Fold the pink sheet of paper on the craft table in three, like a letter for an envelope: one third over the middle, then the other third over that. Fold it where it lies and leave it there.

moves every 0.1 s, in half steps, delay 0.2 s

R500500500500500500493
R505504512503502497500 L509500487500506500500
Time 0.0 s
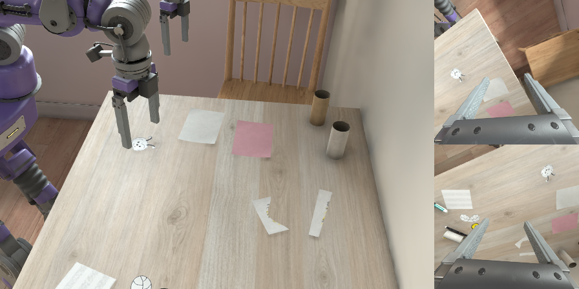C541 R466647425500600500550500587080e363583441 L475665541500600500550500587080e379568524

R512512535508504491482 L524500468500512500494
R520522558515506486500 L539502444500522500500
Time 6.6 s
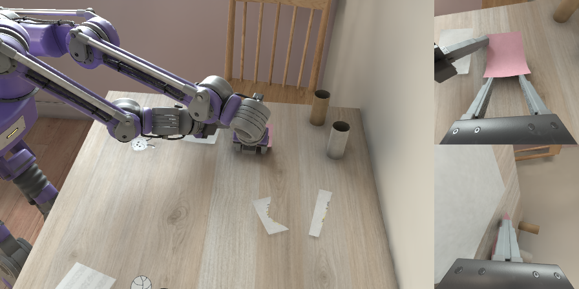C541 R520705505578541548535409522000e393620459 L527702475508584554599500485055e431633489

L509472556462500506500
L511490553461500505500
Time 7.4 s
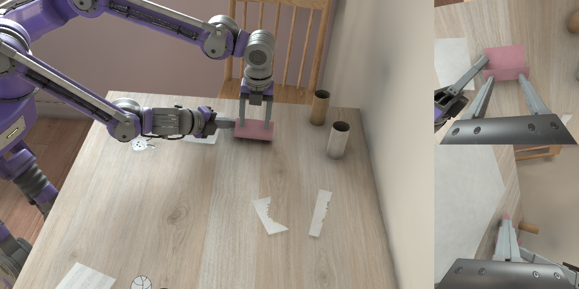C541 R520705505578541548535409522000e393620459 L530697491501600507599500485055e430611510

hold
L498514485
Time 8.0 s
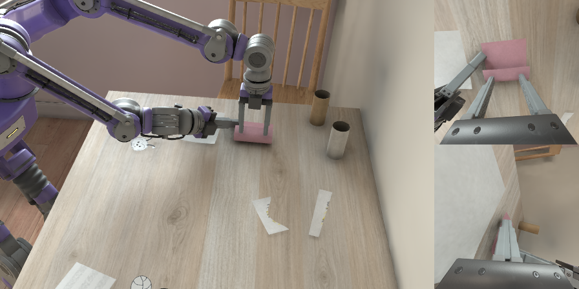C541 R520705505578541548535409522000e393620459 L529701488501600500599499485055e431611510

L502514510499498501500
L504512514
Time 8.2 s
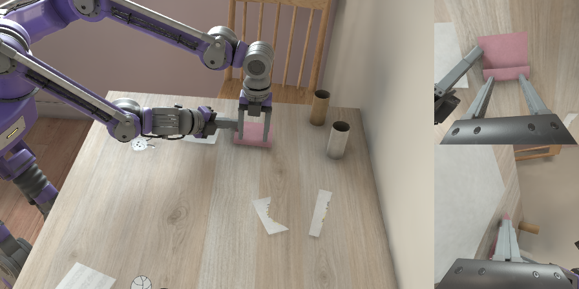C541 R520705505577541548535409522000e393620459 L529704486501600500599499485055e431613509

L503514508
L502514504
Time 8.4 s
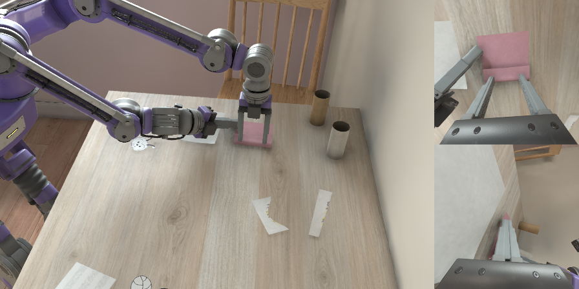C541 R520705505577541548535409522000e393620459 L529705486501600500599499485055e432613509

L501512501
L501508501
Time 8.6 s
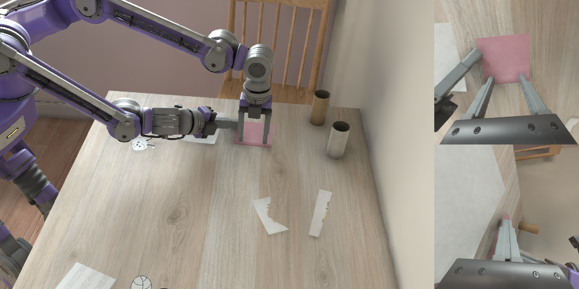C541 R520705505577541548535409522000e393620459 L529707487500600500599500486055e432614509

hold
hold
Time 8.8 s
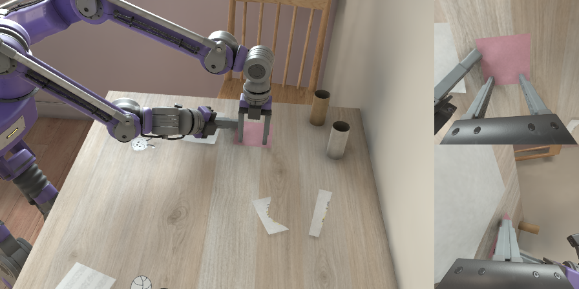C541 R520705505577541548535409522000e393620459 L529707488500600500599500486055e432614509

R501502501 L501490501
R500496497 L503470503500502500500
R487486491 L503450508
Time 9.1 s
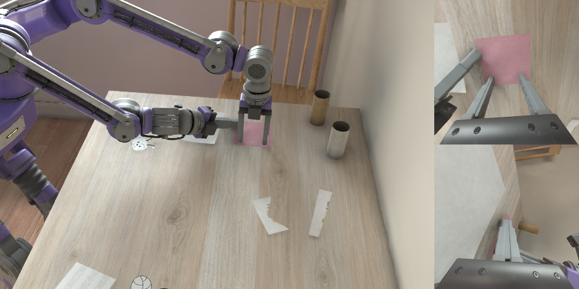C541 R520705505578541548535409522000e393620459 L529707488500600500599500486055e432615509

R473478479 L502442518
R473482452 L504450544
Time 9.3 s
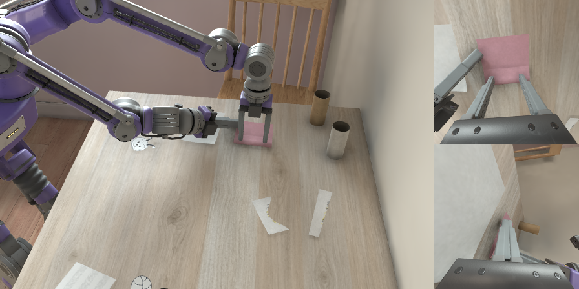C541 R520705505577542548535409522000e392620459 L529705488500600500599500485055e432613510

R485490427 L511470569
R502494413 L513494587
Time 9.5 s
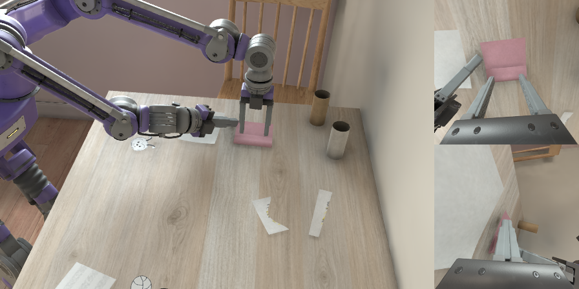C541 R517703503577542548536409522000e391616458 L529699489500600500599500485055e431611510

R515494417 L514514593
R523498453 L511528574
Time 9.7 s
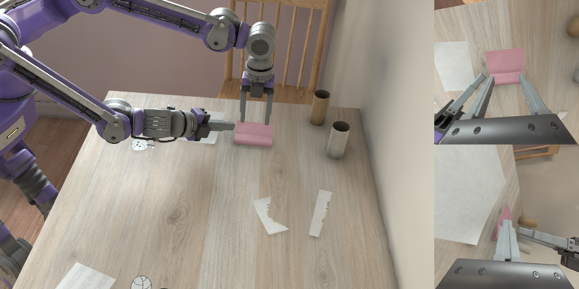C541 R515701495577542548536409522000e390613455 L530695497500600500599500485055e430609513

R522504493 L509536551
R516512509 L506538527
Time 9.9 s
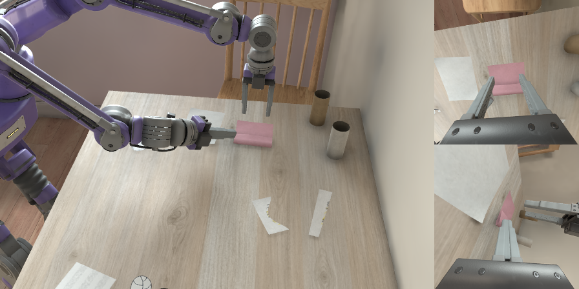C541 R516701489577542548536409522000e390613450 L532695504500600500599500485055e431609517

R506518505 L502534513
R500518500 L499524501
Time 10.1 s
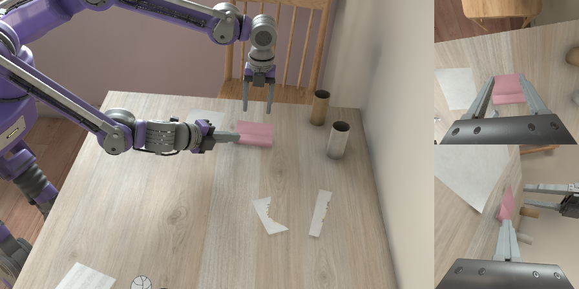C541 R519701485577542548536409522000e391615450 L533700512500600499599500485055e432611519

R499516499 L500516500
R500514500 L501510499503500500500
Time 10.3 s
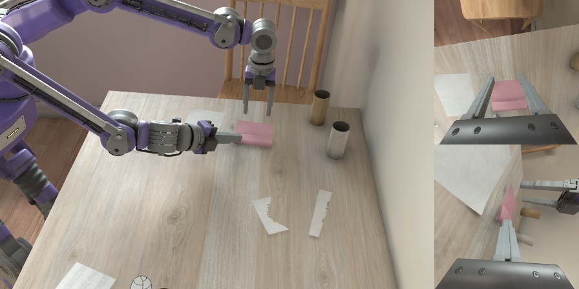C541 R520703486577542548536409522000e391617450 L533703514500600499599500485055e433613520

R500512500 L500506497
R500508500
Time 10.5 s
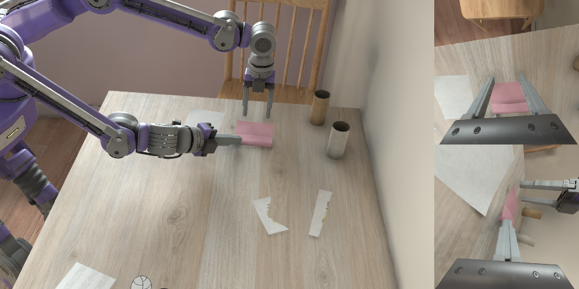C541 R520704486577542548536409522000e392618450 L533705514500600499599500485055e434613520

hold
hold
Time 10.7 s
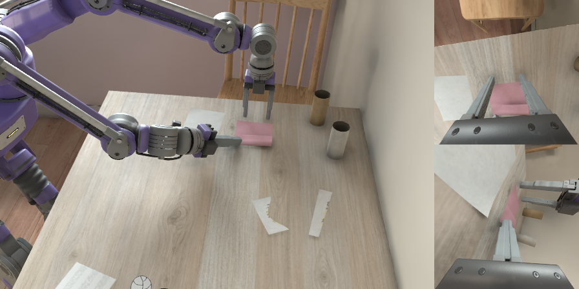C541 R520705486577542548536409522000e392618450 L533706513500600501599500485055e434614520

L500506500500498500500
L499510499
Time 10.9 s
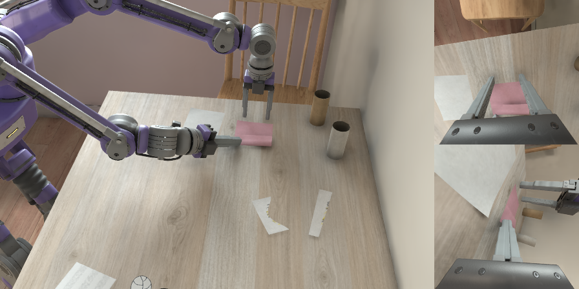C541 R520705486577541548535409522000e392619450 L533706513500600501599500485055e434614520

L497512497
L498510496
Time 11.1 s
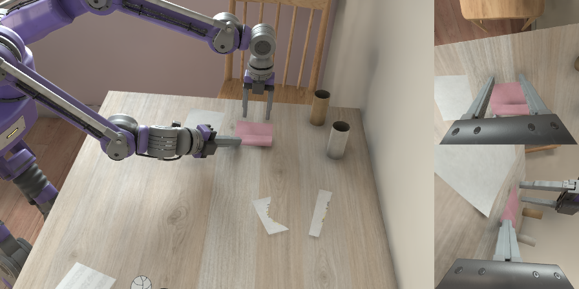C541 R520705486577541548535409522000e392619450 L533706513500600501599500485055e434614520

L500506492
L501502487497500500500
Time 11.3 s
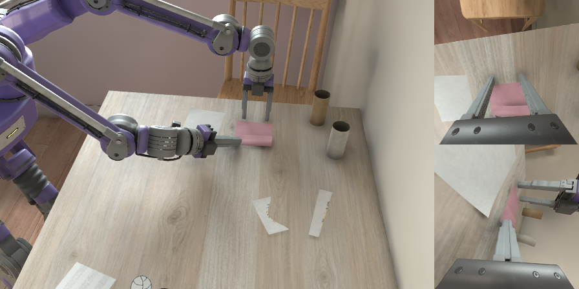C541 R520705486577541548535409522000e392619450 L532707513500600501599500486055e434614519

L501496487485500502500
L500490494469498505500
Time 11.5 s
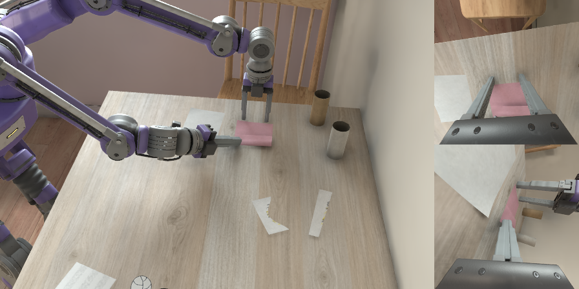C541 R520705486577541548535409522000e392619450 L532708513500600501599500486055e434614519

L501488501462498506500
L501490501461500505500
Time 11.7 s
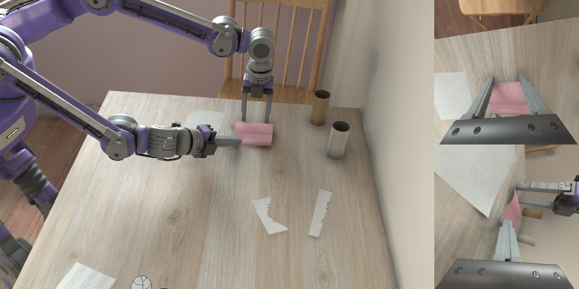C541 R520705486577541548535409521000e392619450 L532707511500600496599500486055e434614520

L501494499461500505500
L501494499459500507500
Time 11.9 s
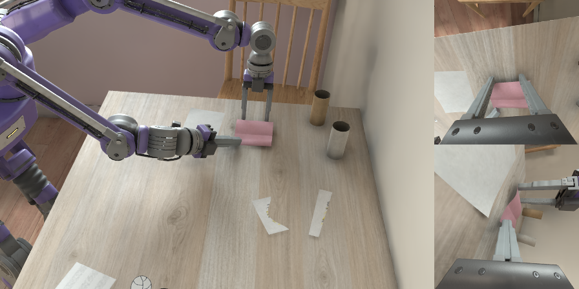C541 R520705486577541548535409522000e392619450 L532706511498599486599500487055e434614523

L503494497459500507500
L501494496463500505500
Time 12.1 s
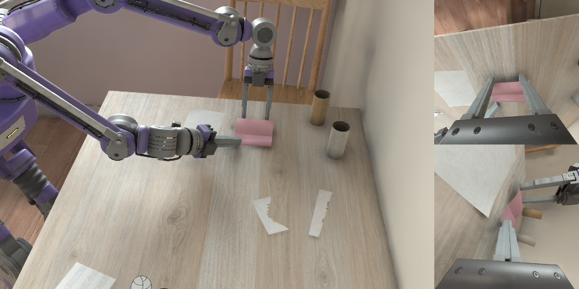C541 R520705486577541548535409522000e392619450 L532705511496595469599500486055e435616527

L498492490476500503500
L499490489
